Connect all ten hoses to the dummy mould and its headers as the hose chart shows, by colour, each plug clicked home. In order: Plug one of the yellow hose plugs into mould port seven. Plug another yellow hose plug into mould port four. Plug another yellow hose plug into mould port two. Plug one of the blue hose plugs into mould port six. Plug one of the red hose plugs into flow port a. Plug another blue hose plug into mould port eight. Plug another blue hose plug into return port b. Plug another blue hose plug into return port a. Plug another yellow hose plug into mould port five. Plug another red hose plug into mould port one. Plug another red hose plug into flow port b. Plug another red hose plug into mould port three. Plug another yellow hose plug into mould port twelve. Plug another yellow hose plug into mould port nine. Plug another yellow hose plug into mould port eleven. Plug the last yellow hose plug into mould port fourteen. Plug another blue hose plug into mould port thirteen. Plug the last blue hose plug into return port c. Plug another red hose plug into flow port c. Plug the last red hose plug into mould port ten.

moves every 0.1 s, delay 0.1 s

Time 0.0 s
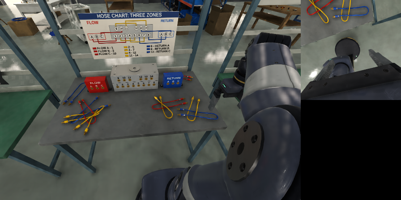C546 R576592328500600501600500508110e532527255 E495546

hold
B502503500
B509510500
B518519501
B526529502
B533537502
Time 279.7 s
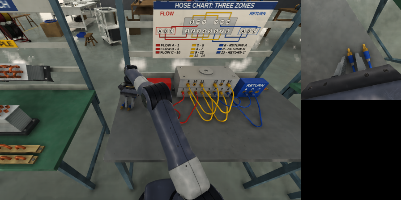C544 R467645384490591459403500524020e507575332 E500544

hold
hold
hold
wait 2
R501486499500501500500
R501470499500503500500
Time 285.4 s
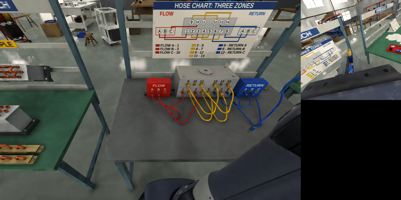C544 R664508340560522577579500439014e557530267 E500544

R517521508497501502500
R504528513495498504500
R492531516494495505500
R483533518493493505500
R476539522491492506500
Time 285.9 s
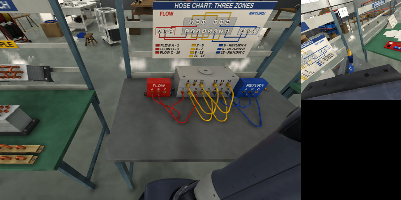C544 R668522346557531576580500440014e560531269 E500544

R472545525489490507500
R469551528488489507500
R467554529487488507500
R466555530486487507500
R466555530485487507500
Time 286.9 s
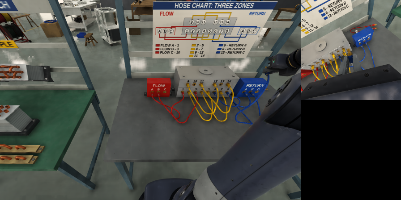C544 R634578378514576564598499479014e564535284 E500544

R469553527485488502500
R473551527487490501500
R479549527490492501500
R485543525493494500500
R491535522496497500500
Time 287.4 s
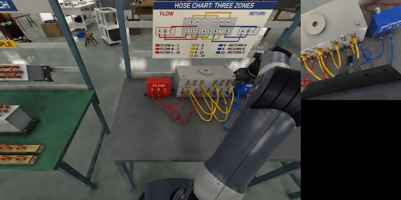C544 R620607393501589546600500498014e569543300 E500544

R496526517
R499518512
R500509506
hold
hold
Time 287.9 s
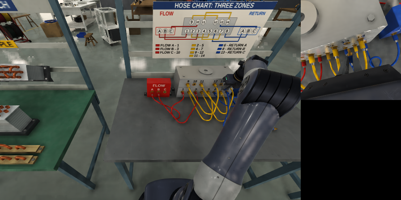C544 R619618400500590544600500500014e571547306 E500544

R499499499
hold
hold
hold
hold
hold
R499499499
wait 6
R500499500495499500500
R500499502491499500500
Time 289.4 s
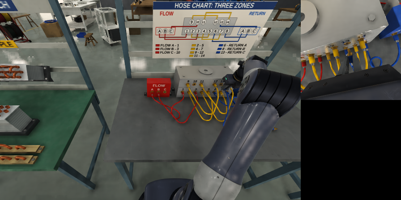C544 R618618400500591541600500500014e571548307 E500544

R501500505494500500500
R501500506
R500499507
R499499508
R499498508
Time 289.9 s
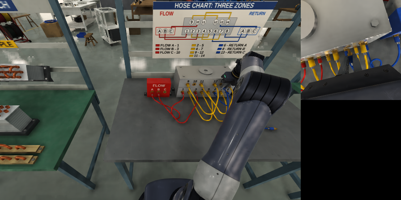C544 R618618404500593536600500500014e572552312 E500544

R500499507
R500499504
hold
R500499502
hold
R500499503
R500499506
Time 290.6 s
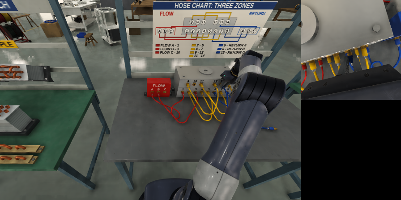C544 R618618406500593536600500500014e573554314 E500544

R500499510
R500499511
R500499512
R500499512
R500499507
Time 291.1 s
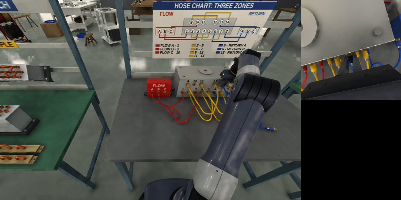C544 R618618409499594534600501501015e574557317 E500544

R500499502
R500499498
R500499496
R500499495
hold
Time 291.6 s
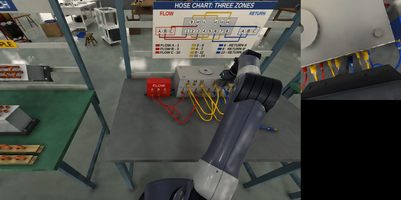C544 R618618408500593537600500500014e573555314 E500544

hold
R500498498500500500500
hold
hold
R500498498
R500499499
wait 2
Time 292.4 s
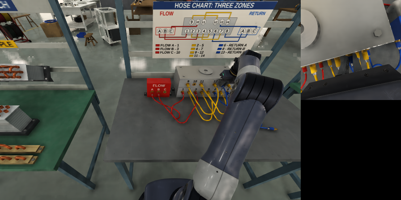C544 R618618408500593537600500500014e573555315 E500544

hold
R500499499500500500511
hold
hold
hold
hold
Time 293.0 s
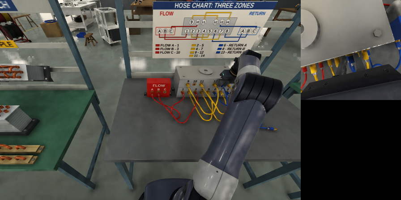C544 R618618408500593537600500500025e573555315 E500544

R498492494499501500500
R497480488499502500500
R488473479500508500500
R474474468500516500503
R462481461499523500500
R457491459499527500500
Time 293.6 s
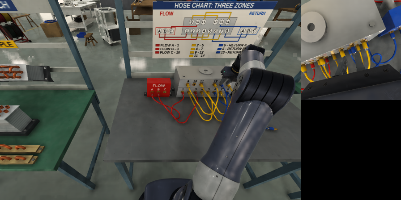C544 R611608398506593536599500483028e562541301 E500544

R455497459499528500500
R455498458499529500500
R455499458499529500500
R455499458499529500500
R454499458499529500500
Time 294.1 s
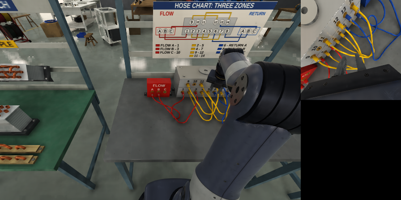C544 R586606376523593527576500435028e545530279 E500544

R454499458499529501500
R455499459499529501500
R456499460499529501500
R460499463499526501500
R465499468499522501500
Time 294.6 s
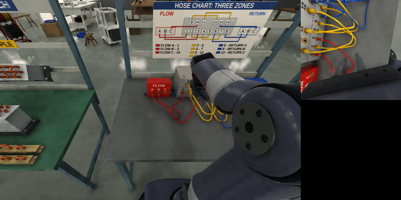C544 R562606354533594512533500406028e539528264 E500544

R473499476499517501500
R479499482499513501500
R487499489499508501500
R495500496500504501500
hold
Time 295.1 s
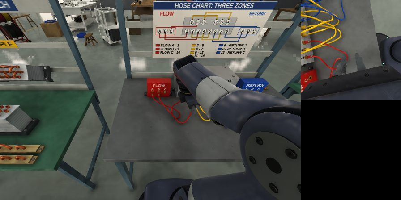C544 R550605344534594503509500400028e539528260 E500544

R500500500
hold
B500498500
B500492500
B500483500
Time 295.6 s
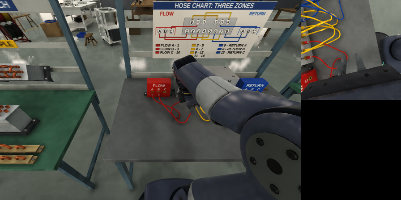C544 R550605344533594503508500400028e539528260 E500544

B500474500
B500466500
B499459500
B499452499
B499447499
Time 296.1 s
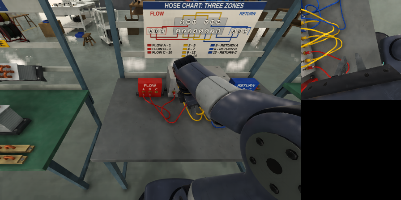C544 R550605344533594503508500400028e540528260 E500544

B500441500
B500436500
R502500500 B499433500
B499431500
B499429499
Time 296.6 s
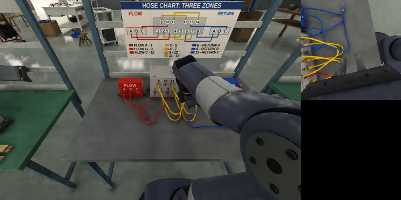C544 R550605344533594503508500400028e539528260 E500544

B500429499
B499429500
B499431500
B499435499
B500438499
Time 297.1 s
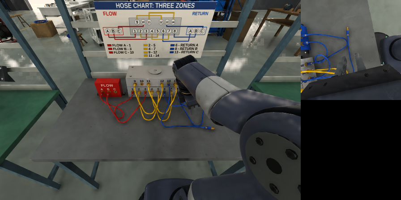C544 R550605344533594503508500400028e539528260 E500544

B500443500
B499449500
B499455500
B500462500
B500470500
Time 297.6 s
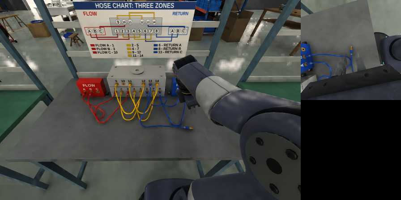C544 R550605344533594503508500400028e539528260 E500544

B500477500
B500486500
hold
hold
hold
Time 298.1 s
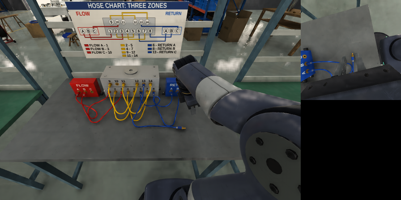C544 R550605344533594503508500400028e539528260 E500544

hold
hold
R499510500500502498500
R496522501500505495504
R494534502500508493500
R493539502500509492500
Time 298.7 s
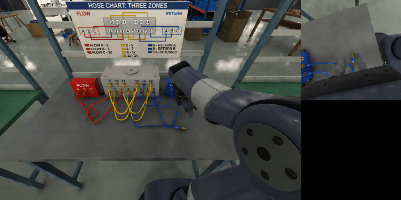C544 R548614344539592500501500400032e538528266 E500544

R493539501500508492500
R493533501500507493500
R495525501500506495500
R497518500500504496500
R498510500500502498500
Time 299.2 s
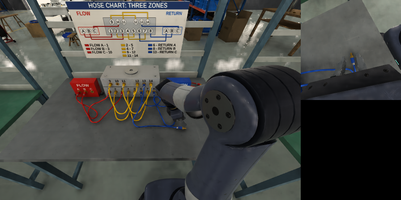C544 R545631345550586494488500401032e534530281 E500544

hold
hold
hold
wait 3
R502500500
hold
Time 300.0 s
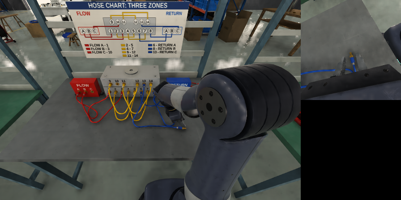C544 R545631345550587494488500401032e533531282 E500544

hold
hold
R499509501500500501497
R498519502
R498526502500501501500
R499527501
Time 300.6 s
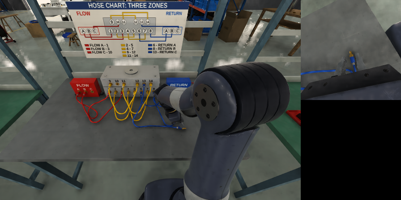C544 R544639346549587493487500401029e532532287 E500544

R500522500
R500513500
R500506500
hold
hold
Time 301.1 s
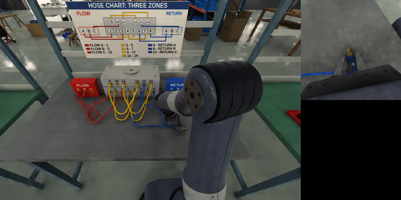C544 R544646346548587493487500401029e531534292 E500544

R501499499501500501470
hold
R500500500500500500500
R500500500
hold
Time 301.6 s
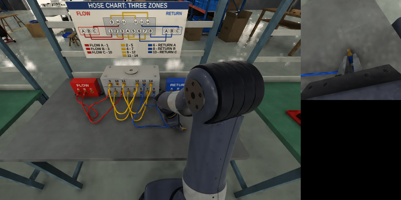C544 R544645346548587494487500401015e531534291 E500544

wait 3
R501487500500499500500
R502471502500498500500
R504455506500493500500
R506446512500487500500
R509444520500480500500
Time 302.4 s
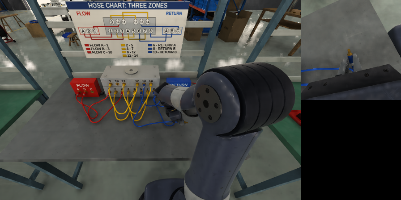C544 R545628349548588499498500400015e534530280 E500544

R512449528500473500500
R513463533500468499500
R513478535500466499500
R513490535500465500500
R513497534500464500500
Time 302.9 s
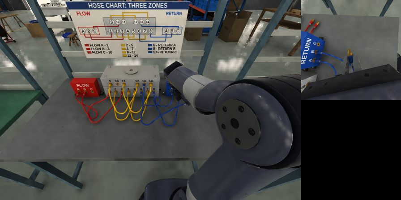C544 R552611366541587526553500415015e538529272 E500544

R513500535501463500500
R512502535501464500500
R511507534500464500500
R510515533500465501500
R509527533501466501500
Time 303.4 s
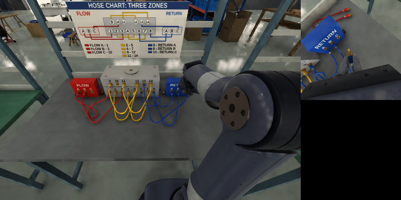C544 R558613385516587546594500467015e541530279 E500544

R508537531501470501500
R506539528501479500500
R503536525500488500500
R500528519500495500500
R500520513
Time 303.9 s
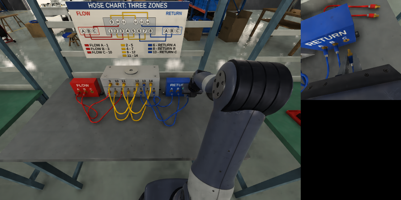C544 R561632399501587549600500500015e547537298 E500544

R500510506
R500503502
hold
R500500499500499500500
hold
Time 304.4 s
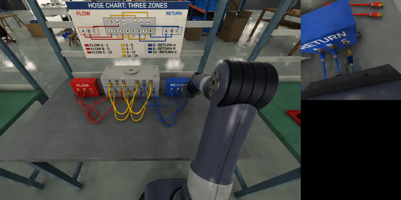C544 R561635401500587550600500500015e547538301 E500544

hold
R500499499
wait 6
R499498506499500501500
R499497513498500501500
R499498514
R500499510
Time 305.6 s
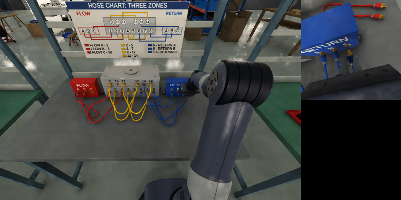C544 R561634405499588548600501500015e547540304 E500544

R500499508
R500500508
hold
hold
hold
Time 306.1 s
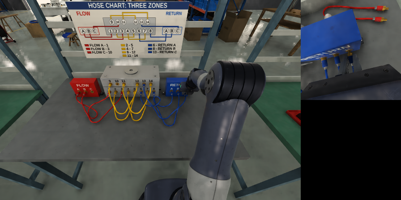C544 R560634408499588547600501500015e548541307 E500544

R501499506
R501499510
R500499512
R500499513
R500499512
R501499508
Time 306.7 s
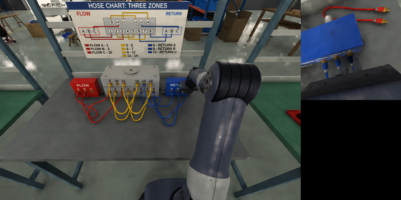C544 R560634411499589546600501500015e548543310 E500544

R501499504
R501499500
R500499498
R500499497
hold
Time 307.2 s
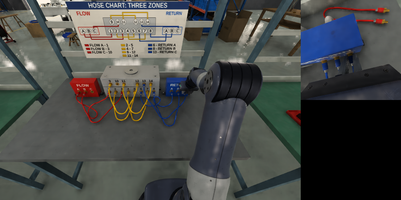C544 R561634410499588548600500500015e548542308 E500544

hold
R500499499
hold
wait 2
R500499499500500500511
hold
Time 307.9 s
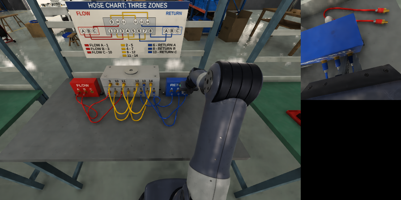C544 R560634410499588548600500500021e548542308 E500544

hold
hold
R501495497
R502484493
R506470490501498500512
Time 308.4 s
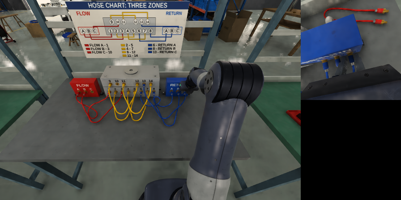C544 R561631409499588548600500500026e547541306 E500544

R513457488503493500500
R521451488504489501500
R529451491506485501500
R534461500507481502500
R537483515508480502500
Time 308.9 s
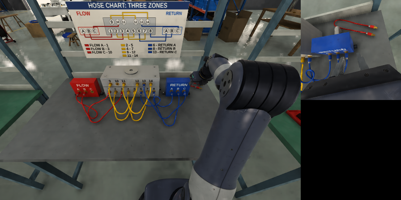C544 R573608405487583554597501523038e553536296 E500544

R536505530508481502500
R529524538506484502500
R523534540505487502500
R519536539504490502500
R518533536504491502500
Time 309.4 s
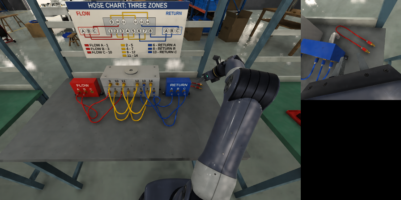C544 R588620423468577556587500549038e569555317 E500544

R514529531504492502500
R512524525503494502500
R509517518502496501500
R506510511502497500500
R503504505501499500500
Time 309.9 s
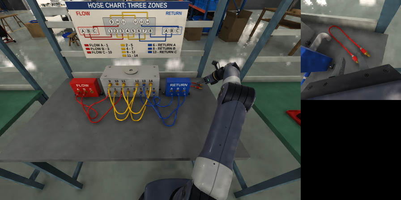C544 R594632436460573555581500559038e577575330 E500544

hold
hold
R499499499
hold
hold
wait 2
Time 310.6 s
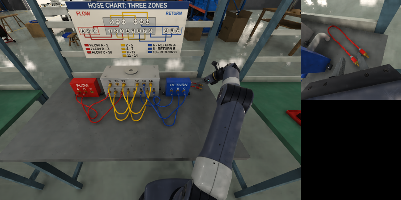C544 R594632436460573555581500558038e577575330 E500544

hold
R499499500
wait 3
R501508500500502500500
R502517501500504500500
R502524500500504500500
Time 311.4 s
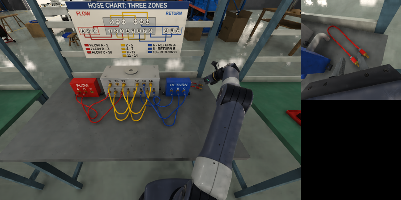C544 R595636437462573556583500556038e577576331 E500544

R502523500501503500500
R501519500
R500513499500501500500
hold
R499501499
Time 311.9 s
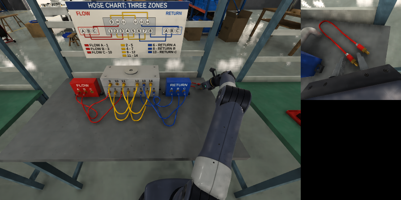C544 R595645437464573558585500553038e577578331 E500544

hold
R500499499500500500462
hold
hold
hold
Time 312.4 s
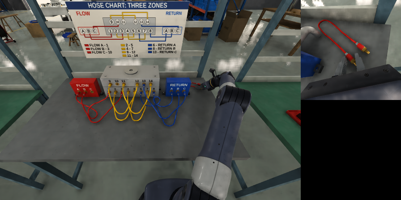C544 R595645437464573558585500553018e577578331 E500544

hold
hold
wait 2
R501488492
R504475484
R506462474
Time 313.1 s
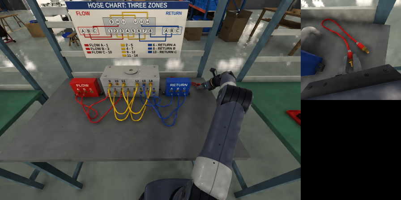C544 R596640434464573558585500553015e577573328 E500544

R507458466
R507459459
R506464454
R504477449
R502489445
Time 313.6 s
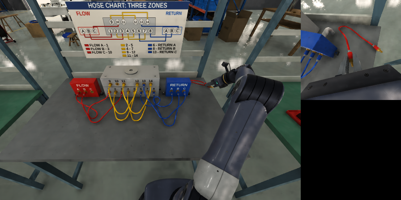C544 R600621409464573558585500553015e574552311 E500544

R499502444
R498512444
R498522448
R498529453
R498535466
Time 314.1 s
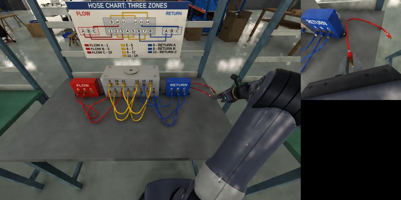C544 R599631382464573558585500553015e571542296 E500544

R499537477
R500532488
R500523495500500500500
R500512498
hold
